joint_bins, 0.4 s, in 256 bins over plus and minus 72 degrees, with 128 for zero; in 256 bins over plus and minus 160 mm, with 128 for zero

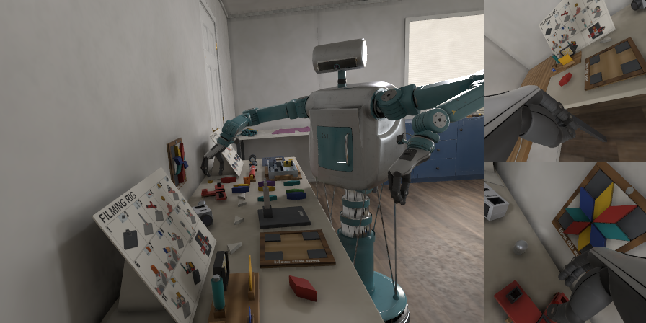R joints 85 63 -86 104 50 -65 65, 559 -347 125, 0 0 -100, 97 -25 0, 42, tips 15 18 124, 24 75 126, 7 75 125. L joints 53 106 -62 118 76 -36 26, 407 482 154, 0 0 -100, -100 -1 0, 0, tips 15 -44 124, 24 -51 125, 6 -53 125. Torso joints 289. Base. Camera 1180 965 454, -50 -84 -19, -85 52 -8

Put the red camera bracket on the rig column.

120 125 128 105 124 138 130 111 128 128 128 128 128 128 128 128 128 128 128 128 128 128 128 128 0 128 128 128 128 128 128 128 128 128 128 128 128 128
